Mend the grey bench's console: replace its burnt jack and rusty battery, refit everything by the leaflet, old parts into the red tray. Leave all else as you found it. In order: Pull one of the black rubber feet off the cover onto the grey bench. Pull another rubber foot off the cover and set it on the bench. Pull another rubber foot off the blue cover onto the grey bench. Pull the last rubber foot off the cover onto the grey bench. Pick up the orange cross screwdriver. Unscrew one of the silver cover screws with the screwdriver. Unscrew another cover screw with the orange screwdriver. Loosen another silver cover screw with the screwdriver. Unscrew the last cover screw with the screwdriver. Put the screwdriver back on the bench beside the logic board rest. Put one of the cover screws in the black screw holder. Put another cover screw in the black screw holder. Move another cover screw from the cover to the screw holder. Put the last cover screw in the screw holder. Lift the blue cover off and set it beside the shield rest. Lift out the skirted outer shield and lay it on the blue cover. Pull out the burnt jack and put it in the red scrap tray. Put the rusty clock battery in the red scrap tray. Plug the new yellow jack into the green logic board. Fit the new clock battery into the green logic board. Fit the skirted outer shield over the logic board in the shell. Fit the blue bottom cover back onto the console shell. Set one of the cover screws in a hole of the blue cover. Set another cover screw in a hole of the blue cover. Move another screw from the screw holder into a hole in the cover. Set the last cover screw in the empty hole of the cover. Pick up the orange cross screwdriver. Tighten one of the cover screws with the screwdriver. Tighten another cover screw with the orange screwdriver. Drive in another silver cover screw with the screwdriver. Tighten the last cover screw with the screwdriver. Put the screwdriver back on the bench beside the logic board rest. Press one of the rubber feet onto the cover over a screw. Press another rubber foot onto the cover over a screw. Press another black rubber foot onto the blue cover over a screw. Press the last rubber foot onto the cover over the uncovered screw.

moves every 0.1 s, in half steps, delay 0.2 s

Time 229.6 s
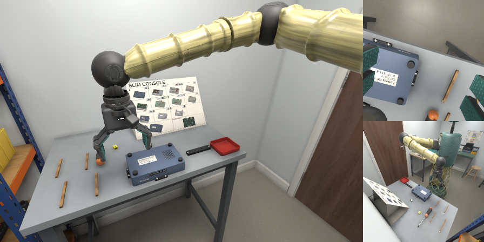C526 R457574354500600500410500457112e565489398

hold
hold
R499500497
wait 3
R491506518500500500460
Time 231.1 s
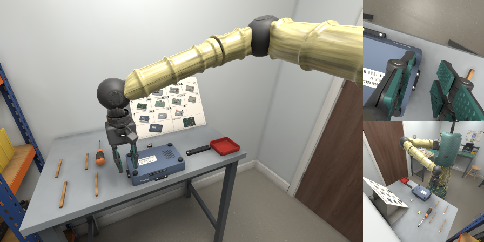C526 R453592361500600499410500457032e561498398

hold
R511504508
R521510516
R524524515
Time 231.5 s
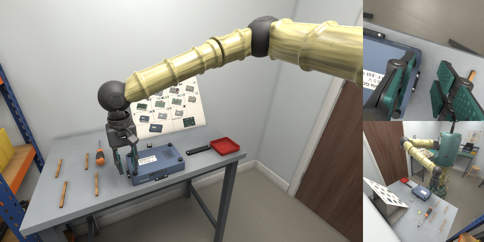C526 R454592361500600500410500457032e561498398

R516538508e512524507
R507540504
R502532501
R501522498
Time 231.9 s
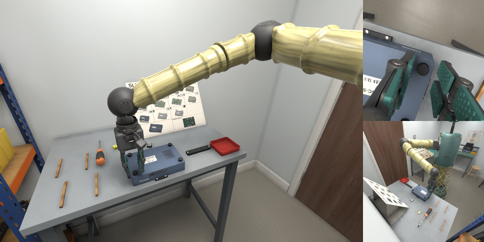C526 R458599364500600500410500457032e565502400

R499514497
R498506499
R500506500500500500467
hold
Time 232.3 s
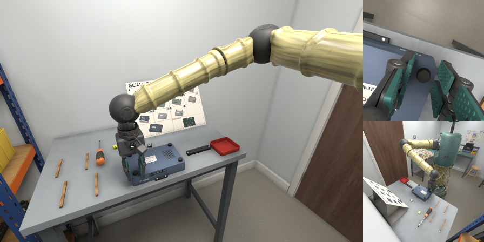C526 R458602364500600500410500457032e564503400

hold
R500506500
hold
hold
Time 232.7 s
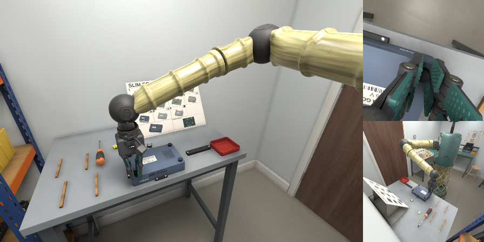C526 R458602364500600500410500457013e564503400

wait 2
R500502500496500498500
R499500502491500495500
R499498502489500494500
R499500502489502494500
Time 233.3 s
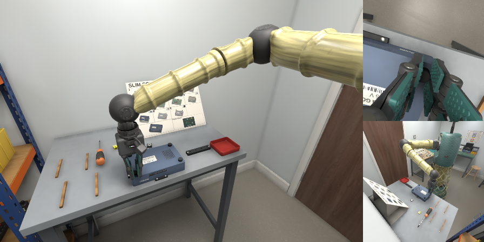C526 R458602364501600497410500457013e564504400

R499500502491500495500
R499498502491500495500
R500494500
R500492500
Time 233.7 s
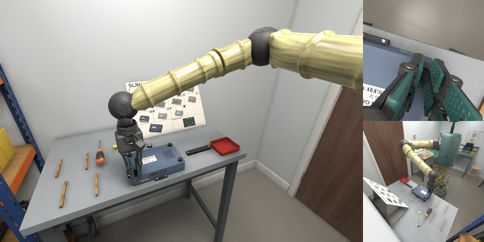C526 R458602365505599490410500457013e564505400

R500492500
hold
hold
hold
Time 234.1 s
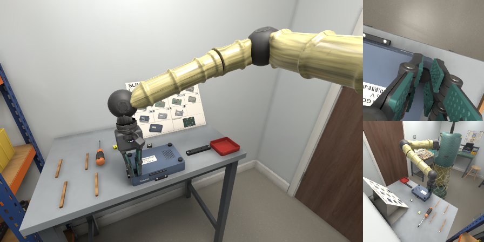C526 R458600365505599489410500457013e564505400

R496486512502500501500
R490474527504500502500
R482472551504500502500
R475480573505500503500
R470488591505500503500
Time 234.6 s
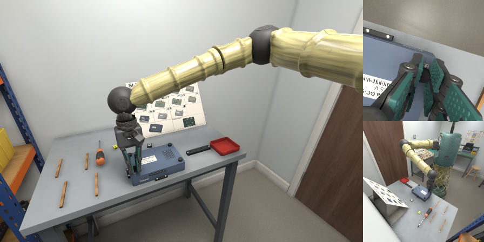C526 R456597369505599491410500457013e565503400

R467494600507500504500
R465502604507500504500
R464510606508500502500
R467522600508500502500
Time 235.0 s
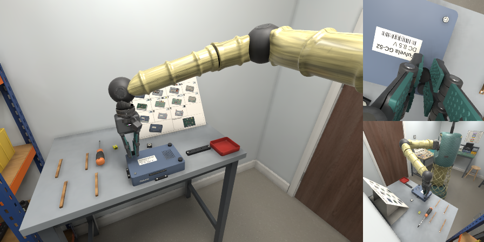C526 R450595389503600494410500457013e562504399

R472534587509500505500e478532495
R483550552
R493560521505500503500
R498556504
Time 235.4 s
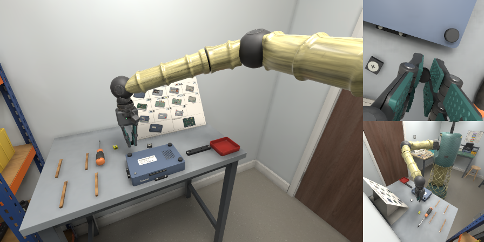C526 R443600409501600498409500458013e557510398

R499544497
R499528497
R501516498500500500518
hold
